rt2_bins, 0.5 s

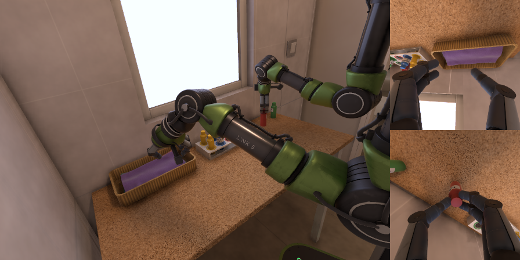R 416 -417 125, 0 1 -100, -33 94 1, 11, tips 0 -14 144, 12 15 146, -12 14 146. L 558 159 192, 44 -38 -82, 65 76 0, 60, tips 0 39 146, 12 -38 147, -12 -38 147. Base. Camera 189 519 517, 52 -72 -45, -84 -53 -13

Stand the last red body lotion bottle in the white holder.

0 127 173 148 128 128 128 255 128 130 127 128 126 128 128 126 127 128 128 128 128 128 128 133 128 128 128 128 128 128 128 128 128 128 128 128
